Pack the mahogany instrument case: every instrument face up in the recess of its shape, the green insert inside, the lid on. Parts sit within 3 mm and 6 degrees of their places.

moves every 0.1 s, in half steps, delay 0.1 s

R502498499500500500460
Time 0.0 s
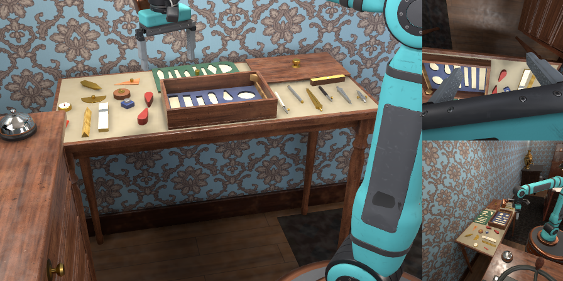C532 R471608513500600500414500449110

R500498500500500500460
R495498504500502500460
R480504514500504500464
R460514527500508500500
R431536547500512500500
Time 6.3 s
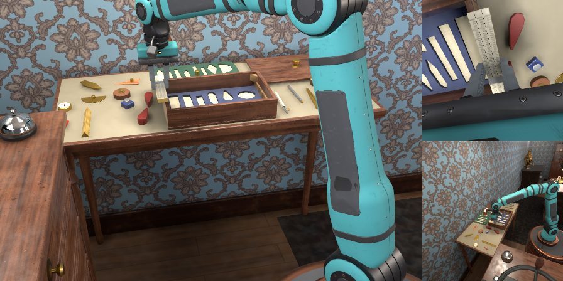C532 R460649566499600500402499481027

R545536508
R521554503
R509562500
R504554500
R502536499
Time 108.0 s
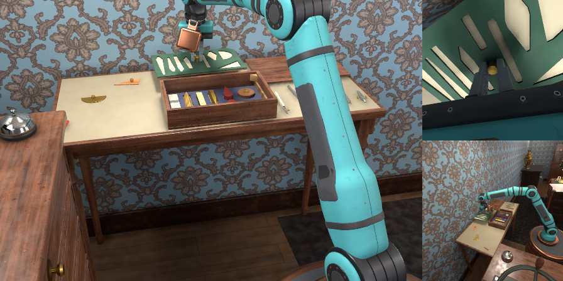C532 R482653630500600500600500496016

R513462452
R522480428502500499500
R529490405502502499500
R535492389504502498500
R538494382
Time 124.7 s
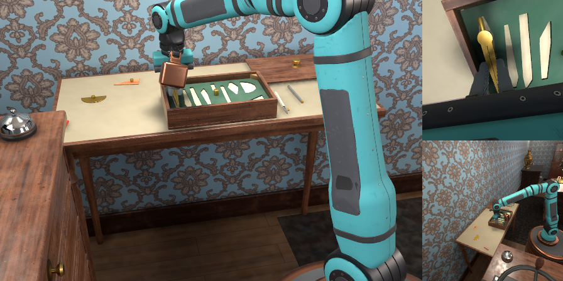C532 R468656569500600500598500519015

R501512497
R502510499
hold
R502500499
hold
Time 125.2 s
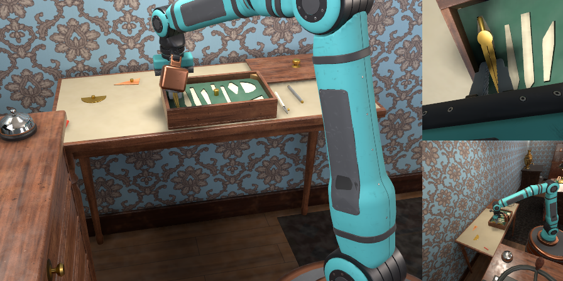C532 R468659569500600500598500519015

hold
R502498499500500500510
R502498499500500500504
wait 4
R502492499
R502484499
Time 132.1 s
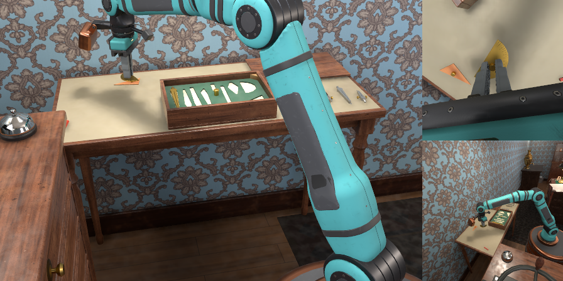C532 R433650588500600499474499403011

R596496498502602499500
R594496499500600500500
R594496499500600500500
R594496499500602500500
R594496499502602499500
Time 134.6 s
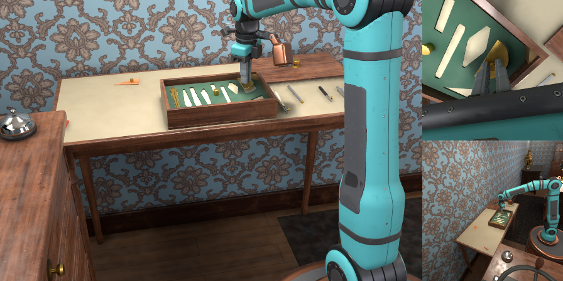C532 R523656587500600500553500584011

hold
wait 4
R499496498
R498496496
hold
hold
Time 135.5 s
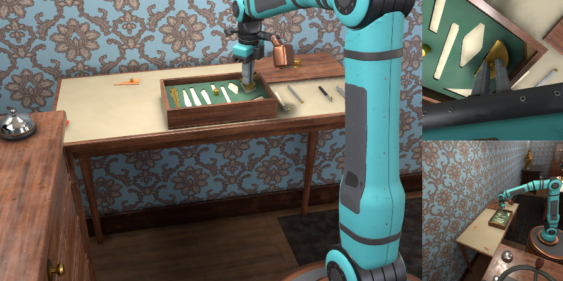C532 R523656587500600500555500583011

hold
R499500498
R501504497
R501510497
R501514497
R502514499
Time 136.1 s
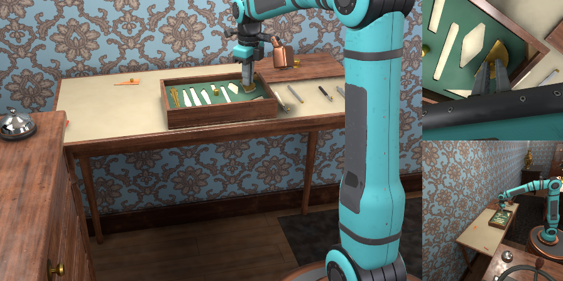C532 R523657587500600500555500583011

hold
hold
R499500498
hold
hold
hold
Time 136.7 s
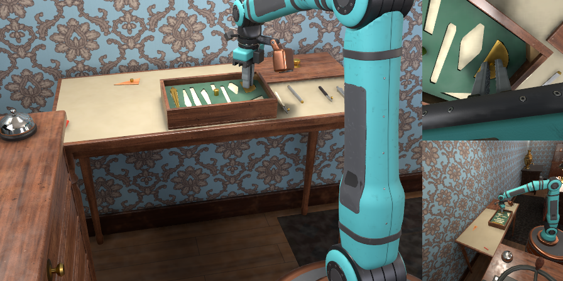C532 R523659587500600500555500583011

R501498497500500500505
hold
hold
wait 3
R499490498
R499482498
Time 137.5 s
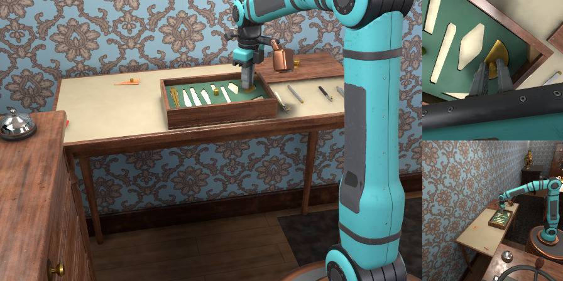C532 R523659587500600500555500583016

R499466498
R502454499
R506456499502502499500
R517466499502506499500
R546480499500514500500
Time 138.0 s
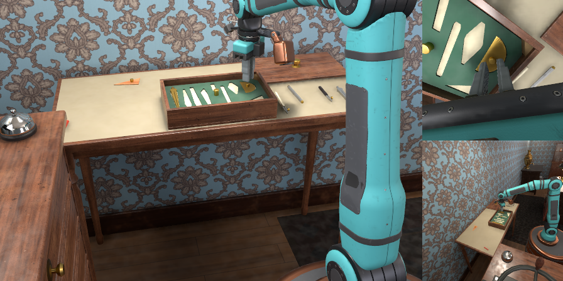C532 R524652587500600500556500583016

R578488502500524500500
R617494506500536500500
R644498507500546500500
R662502508500552500500
R669504509500554500500
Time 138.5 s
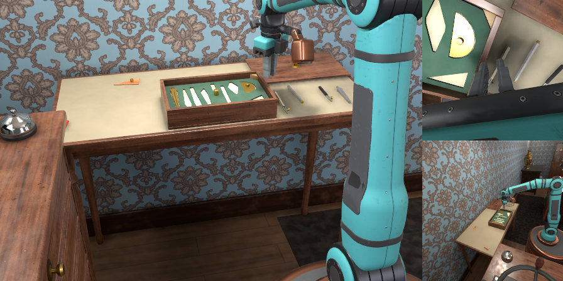C532 R543651588500600500572500569016

R673514509501556497500
R673522509501556497500
R673530509501556497500
R671536508499554498500
R653536508499548498500
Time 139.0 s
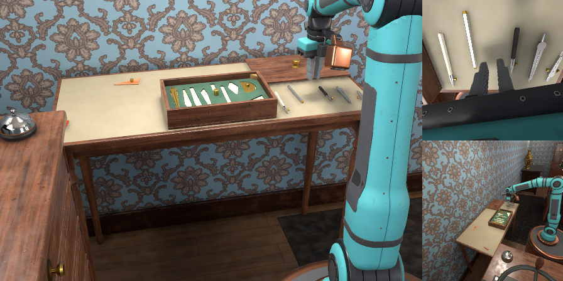C532 R578655590499600500593500537016

R630530505499540498500
R591520503501528497500
R555510501501518497500
R526504499
hold
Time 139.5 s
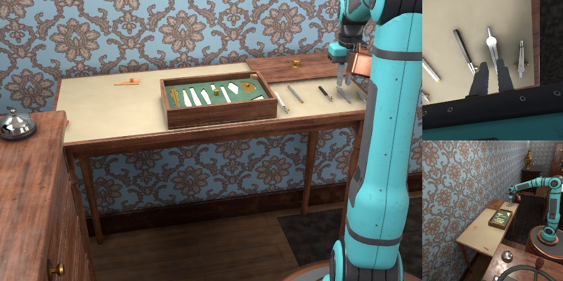C532 R600660591500600500599500514016

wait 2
R499496498
hold
R499500498500500500511
R500504496
R500516496500502500500
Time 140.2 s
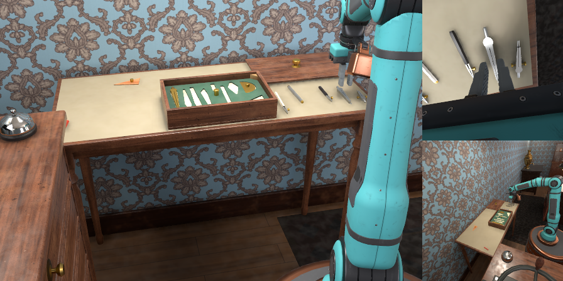C532 R600661591500600500599500514027

R499526494
R499534494
R498536496
R498530496
R499520498
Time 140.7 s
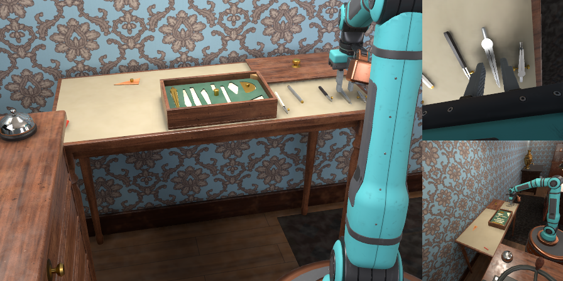C532 R600667590500600500599500513027

hold
hold
hold
hold
R499498498500500500483
hold
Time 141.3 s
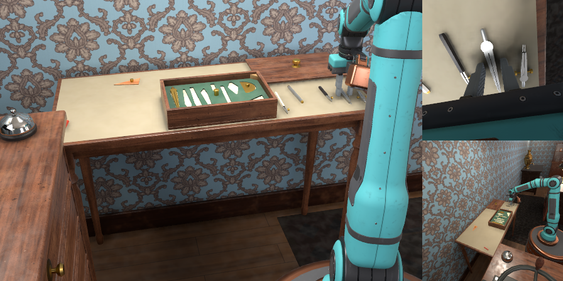C532 R600669590500600500599500513027

hold
R499498498500500500497
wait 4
R501496497
R501494497
R501486497
R498478496
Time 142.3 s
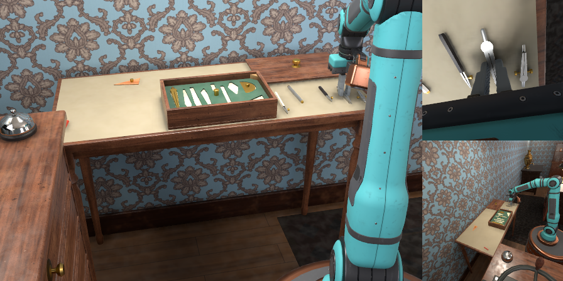C532 R600669590500600500599500513011

R495464498500498500500
R489454496500492500500
R471442494500478500500
R448436486500462500500
R417436481500440500500
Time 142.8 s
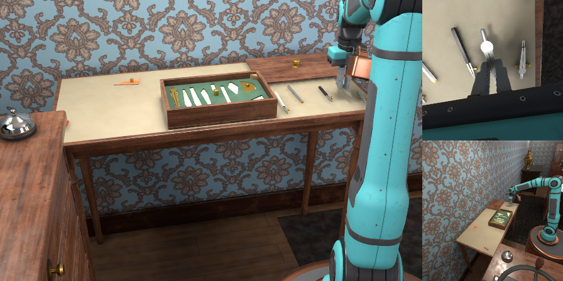C532 R597661590500600500598500519011

R393440476500422500500
R377450475500408500500
R369462474501402502500
R367474473501400502500
R366484471501400502500
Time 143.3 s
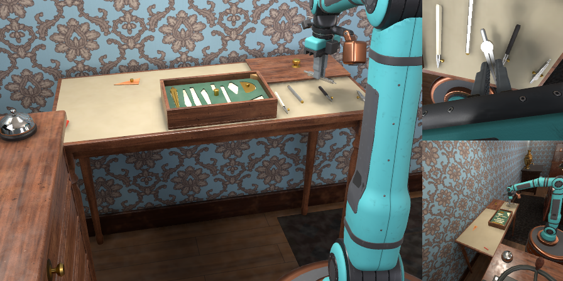C532 R575651586501600500572500570011

R366492471501400502500
R365494469500400500500
R365496469500400500500
R364496472501400502500
R364498472501400502500
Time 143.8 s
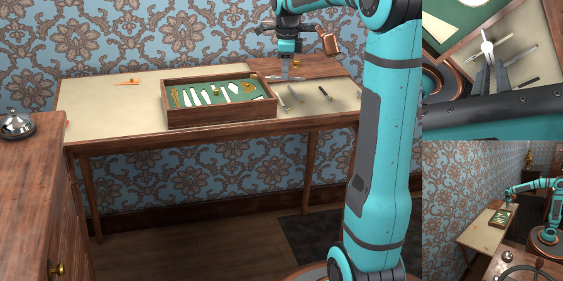C532 R548650580501600500509500600011

R366498471499400503500
R366498471501400502500
R366498471499400503500
R364498472501400502500
R364498472500400500500
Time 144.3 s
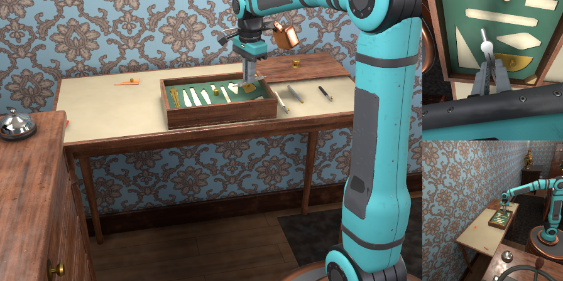C532 R521650575501600500442500581011

R365500473501400502500
R367502473499400503500
R367512473499400503500
R371518473499404503500
R385526475501414502500
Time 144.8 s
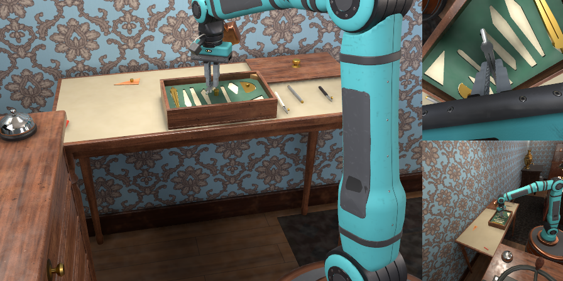C532 R491651570501600500401501517011

R403528480501428502500
R432524487501450502500
R461516491498470501500
R483508497
hold
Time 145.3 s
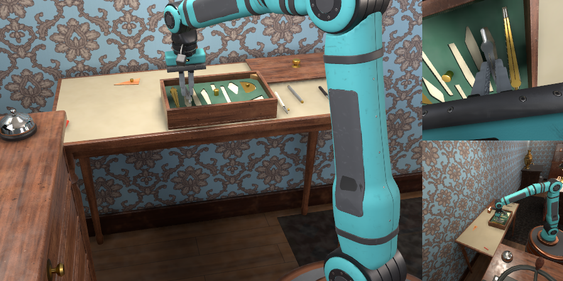C532 R477656567501600500402501482011

hold
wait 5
R504498498
hold
hold
hold
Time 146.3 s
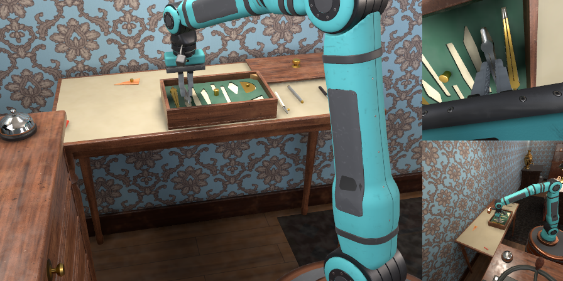C532 R477656567501600500402500481011

hold
R500500500
R500504500501500502500
R500510500
R500512500
R502512499
R502508499
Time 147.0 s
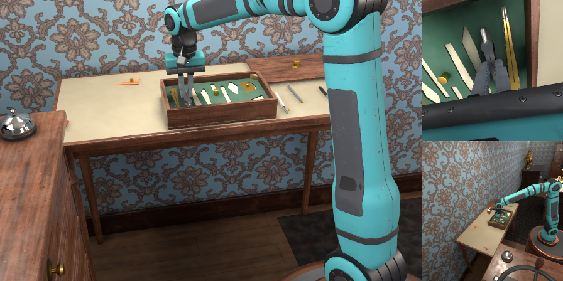C532 R477658568500600500402500481011

hold
hold
hold
R502498499500500500504
hold
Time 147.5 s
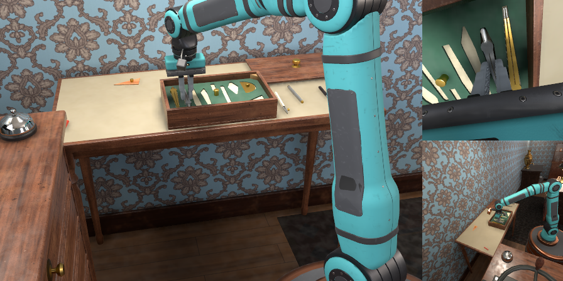C532 R477659568500600500402500481011

hold
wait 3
R500490500
R499482498
R495466498
R486456493
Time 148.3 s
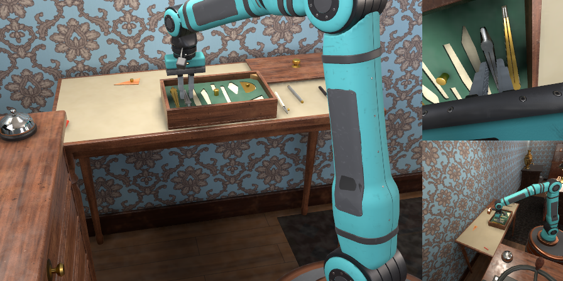C532 R477658568500600500402500481015

R459456488500504500500
R429466479500506500500
R390480471500508500500
R363490464500508500500
R345494458500510500500
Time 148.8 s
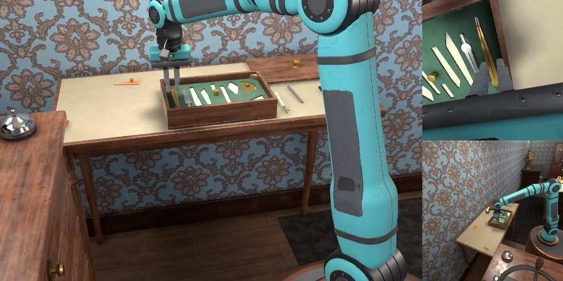C532 R464651565500600500401500484015

R337496455500510500500
R334500454501510502500
R334506454501510502500
R336514454501512502500
R335522456499512503500
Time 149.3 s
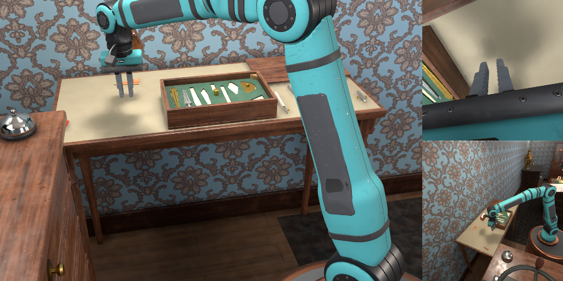C532 R431652556501600501400501491015

R337530455498512501500
R340536458498510501500
R357534462500510500500
R380528467501508502500
R417518476
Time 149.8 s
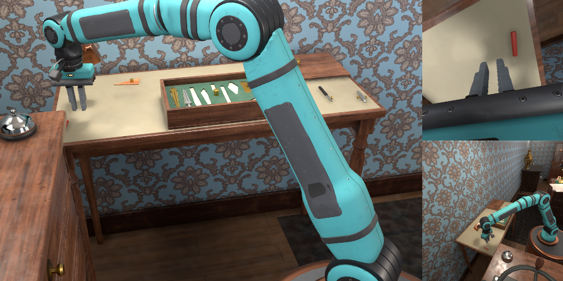C532 R398658549501600500400501499015

R451510485
R477502493499502503500
hold
hold
R502498499
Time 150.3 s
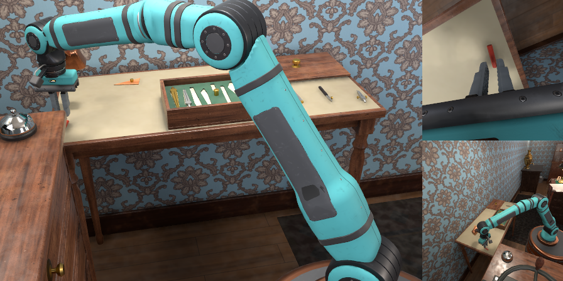C532 R389660546500600500400500501015

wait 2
R504502498500500500509
R504510498
R504522498500498500500
R502532499
R502538499
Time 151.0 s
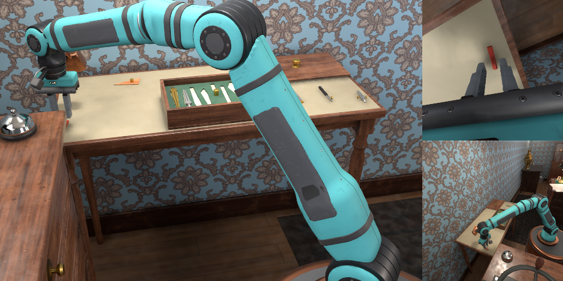C532 R389663546500600500400500501024

R502536499
R504526498
R502514499
hold
hold
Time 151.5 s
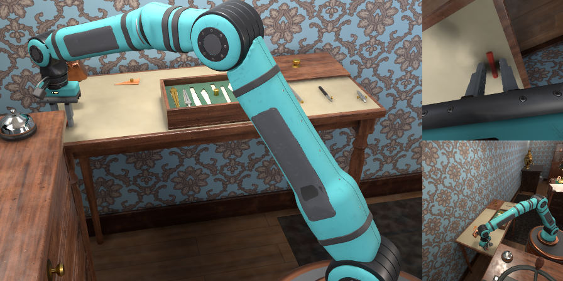C532 R389669546500600500400500500024

hold
hold
R504496500500500500484
hold
hold
R502496499
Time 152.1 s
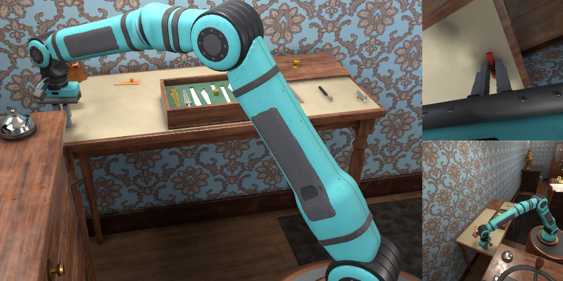C532 R390669546500600500400500500009

hold
R502496499500500500497
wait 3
R502496499
R502494499
R502486499
R502476499
R507462501
R515450504
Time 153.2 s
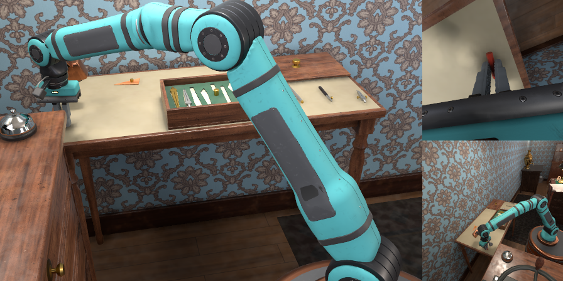C532 R389668546500600500400500500009

R540440515501498502500
R566436525500496500500
R601436540500494500500
R628440550500494500500
R648450556500492500500
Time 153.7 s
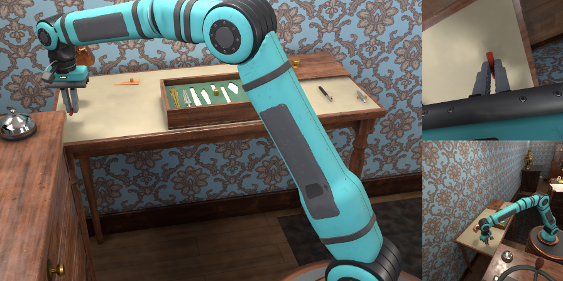C532 R401656550500600500400500498009

R656462559500492500500
R659476560500492500500
R660486561500492500500
R660492561500492500500
R660496561502492499500
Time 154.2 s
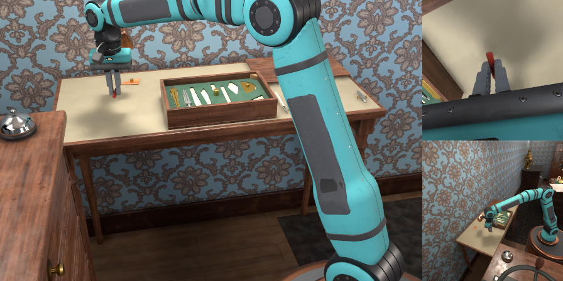C532 R429651561499600500400499493009

R660498561502492499500
R660500561502492499500
R660504561501492497500
R660510561501492497500
R660516561501492497500
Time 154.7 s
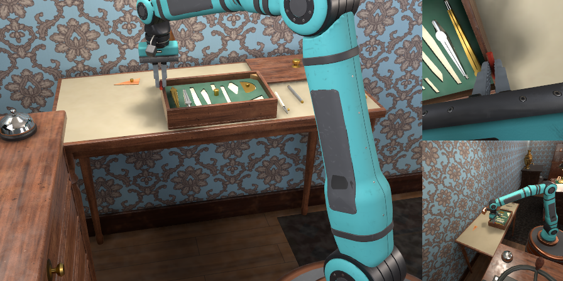C532 R461651573499600500401499487009

R654522559500492500500
R639524554500492500500
R617520544
R582514531502496499500
R550508519
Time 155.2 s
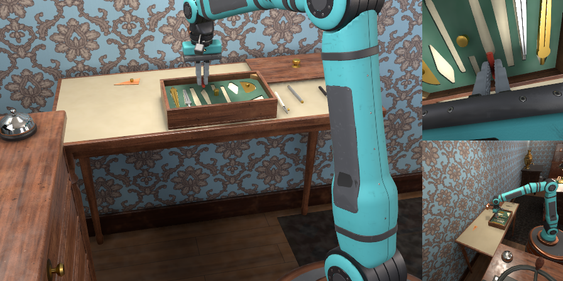C532 R490655584499600500402499482009

R524502509
hold
hold
R501498497
hold
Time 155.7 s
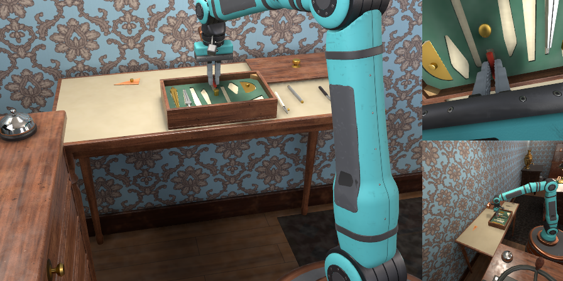C532 R497656587500600500402500481009

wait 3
R499498498
hold
hold
R499500498
R499504498
R499508498
R500512500
R500510500
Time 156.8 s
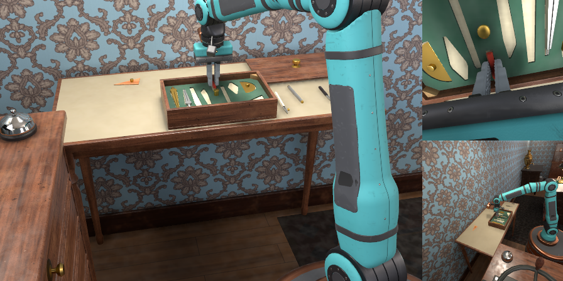C532 R496657587500600500402500481009

hold
R501502497
hold
hold
hold
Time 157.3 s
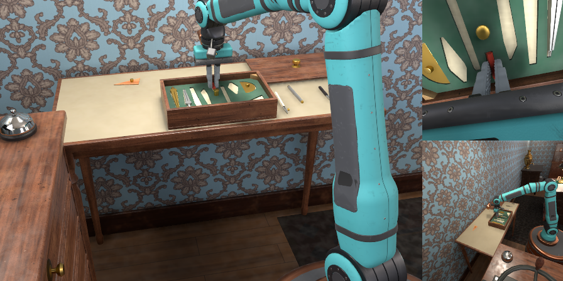C532 R496659587500600500402500481009

R502498499500500500505
hold
hold
hold
R499492498
R501484497
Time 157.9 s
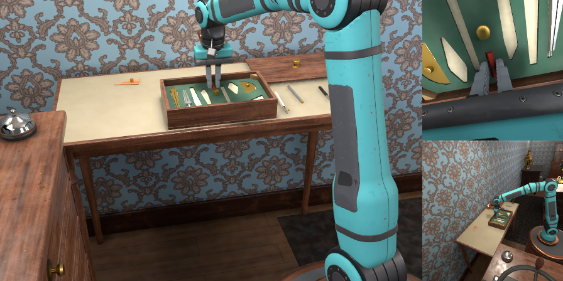C532 R497659587500600500402500481014

R505468498
R515456500500498500500
R541454503
R571462505
R607476508500498500500
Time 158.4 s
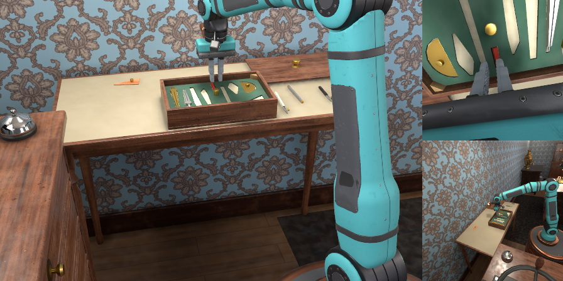C532 R502652587500600500402500480014

R636488509500496500500
R654496511
R663498511499496498500
R668498512501496497500
R668500512501496497500
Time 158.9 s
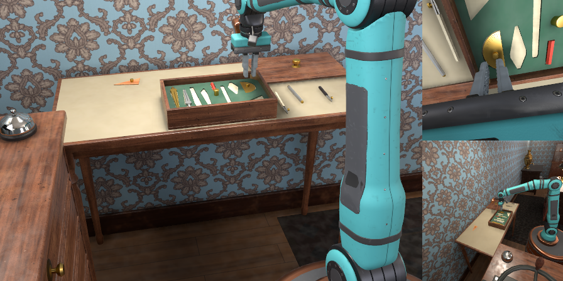C532 R528651589499600500402499478014

R661506510502496499500
R647520510
R618536508501496497500
R586548505
R549544502
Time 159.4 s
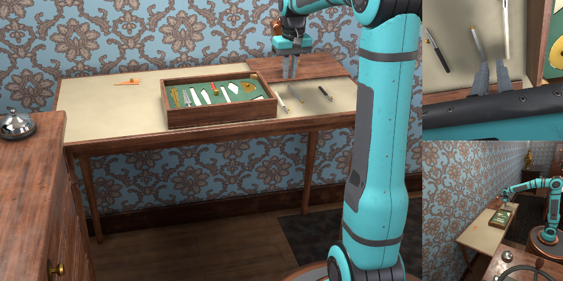C532 R559656591499600500403500476014

R524532500
R508516499500500500500
hold
hold
hold
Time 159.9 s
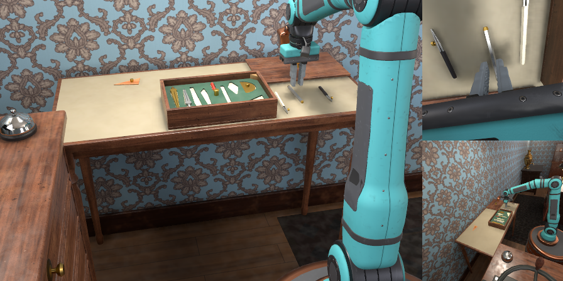C532 R562660591500600500403500475014

hold
R499504498500500500510
R499512498
R498524501
R499534503
R499538503
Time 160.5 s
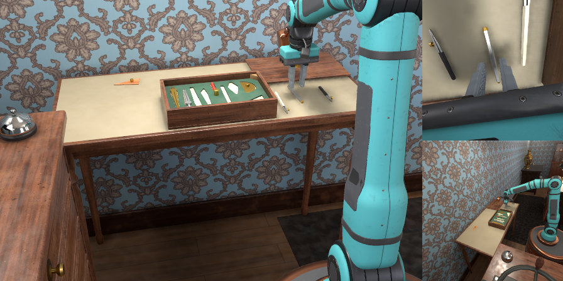C532 R562662591500600500403500475024

R498536501
R499526498
hold
R499506498
hold
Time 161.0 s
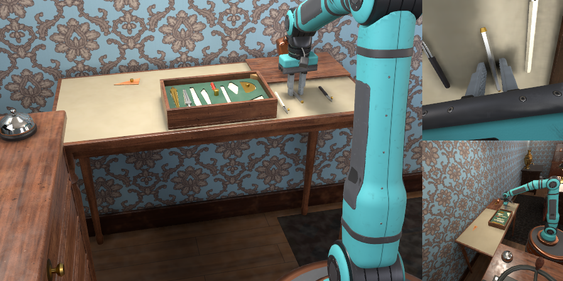C532 R562669592500600500403500475024

hold
hold
hold
R499496498502500499484
hold
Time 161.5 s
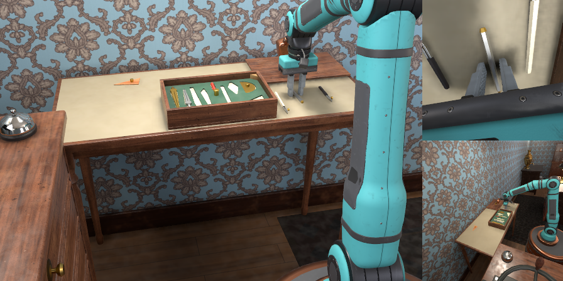C532 R562670592500600500403500475022

hold
R499498498500500500500
hold
hold
R501494497
R501488497
